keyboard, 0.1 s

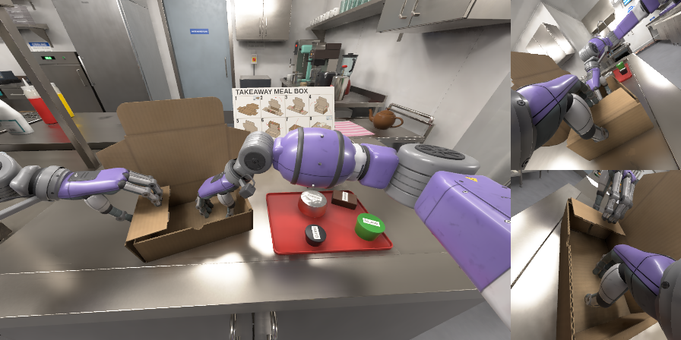R -102 359 314, -1 100 0, -98 -1 20, 45, tips 15 17 124, 21 77 125, 4 77 125, -13 78 121. L -253 290 270, 44 88 15, -83 47 -30, 56, tips 15 -9 124, 21 -80 126, 4 -80 125, -12 -75 122. Base. Head -14 34. Camera 1274, 0 56 83, 100 0 0

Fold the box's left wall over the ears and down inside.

R> x1 L> d1 f1 w1 k1 j3 x3 thumb 0 -2 0 ring 0 -2 0
